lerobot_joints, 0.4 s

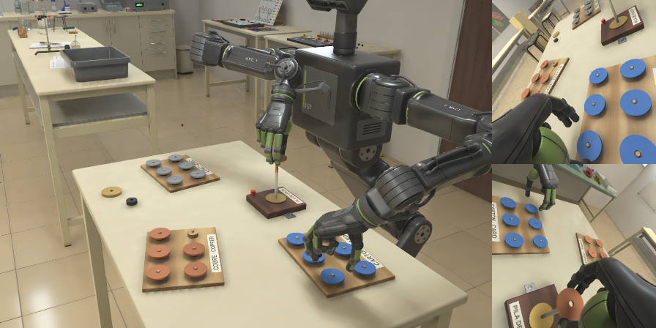R joints 104 6 -90 125 64 -78 86, 302 118 143, 2 2 -100, 77 64 3, 41, tips 15 18 124, 24 74 125, 6 74 125, -10 41 63, -22 39 57. L joints 93 93 -99 91 126 -68 -71, 381 465 62, 2 -3 -100, -50 87 -3, 55, tips 15 -12 124, 24 -82 125, 6 -82 125, -10 -40 66, -21 -39 60. Torso joints 410. Base. Camera 907 1089 605, -43 -81 -39, -89 46 0
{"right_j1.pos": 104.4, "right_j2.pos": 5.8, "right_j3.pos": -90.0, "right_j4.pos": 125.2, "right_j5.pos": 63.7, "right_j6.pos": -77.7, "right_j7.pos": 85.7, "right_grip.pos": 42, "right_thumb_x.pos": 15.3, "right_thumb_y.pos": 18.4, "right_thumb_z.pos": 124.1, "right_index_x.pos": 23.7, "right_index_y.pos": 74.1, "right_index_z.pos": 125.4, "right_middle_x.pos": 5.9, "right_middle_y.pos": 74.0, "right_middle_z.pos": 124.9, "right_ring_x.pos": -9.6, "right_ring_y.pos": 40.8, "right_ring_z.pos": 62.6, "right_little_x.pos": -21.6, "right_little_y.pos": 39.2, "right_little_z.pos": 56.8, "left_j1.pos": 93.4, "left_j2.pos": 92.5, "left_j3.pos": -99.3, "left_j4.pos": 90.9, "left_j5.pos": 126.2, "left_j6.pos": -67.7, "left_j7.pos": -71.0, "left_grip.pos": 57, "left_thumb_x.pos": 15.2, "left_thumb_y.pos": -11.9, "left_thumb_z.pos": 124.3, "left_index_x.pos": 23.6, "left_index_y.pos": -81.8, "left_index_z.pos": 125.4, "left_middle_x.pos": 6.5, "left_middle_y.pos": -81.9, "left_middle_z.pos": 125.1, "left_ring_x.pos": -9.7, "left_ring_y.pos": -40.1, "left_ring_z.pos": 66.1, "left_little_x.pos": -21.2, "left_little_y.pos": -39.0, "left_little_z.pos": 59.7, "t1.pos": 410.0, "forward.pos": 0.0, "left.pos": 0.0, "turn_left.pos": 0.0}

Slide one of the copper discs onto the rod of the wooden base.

{"right_j1.pos": 102.3, "right_j2.pos": 5.8, "right_j3.pos": -92.4, "right_j4.pos": 125.7, "right_j5.pos": 60.3, "right_j6.pos": -77.1, "right_j7.pos": 86.7, "right_grip.pos": 27, "right_thumb_x.pos": 15.3, "right_thumb_y.pos": 23.6, "right_thumb_z.pos": 123.9, "right_index_x.pos": 23.7, "right_index_y.pos": 71.2, "right_index_z.pos": 125.4, "right_middle_x.pos": 6.0, "right_middle_y.pos": 72.6, "right_middle_z.pos": 124.5, "right_ring_x.pos": -9.6, "right_ring_y.pos": 41.3, "right_ring_z.pos": 60.4, "right_little_x.pos": -20.6, "right_little_y.pos": 40.2, "right_little_z.pos": 55.0, "left_j1.pos": 93.4, "left_j2.pos": 92.5, "left_j3.pos": -99.3, "left_j4.pos": 90.9, "left_j5.pos": 126.2, "left_j6.pos": -67.7, "left_j7.pos": -71.1, "left_grip.pos": 57, "left_thumb_x.pos": 15.3, "left_thumb_y.pos": -12.2, "left_thumb_z.pos": 124.3, "left_index_x.pos": 23.6, "left_index_y.pos": -82.0, "left_index_z.pos": 125.4, "left_middle_x.pos": 6.0, "left_middle_y.pos": -81.5, "left_middle_z.pos": 124.9, "left_ring_x.pos": -9.8, "left_ring_y.pos": -40.2, "left_ring_z.pos": 66.2, "left_little_x.pos": -20.6, "left_little_y.pos": -38.9, "left_little_z.pos": 59.0, "t1.pos": 410.0, "forward.pos": 0.1, "left.pos": 0.0, "turn_left.pos": 0.0}
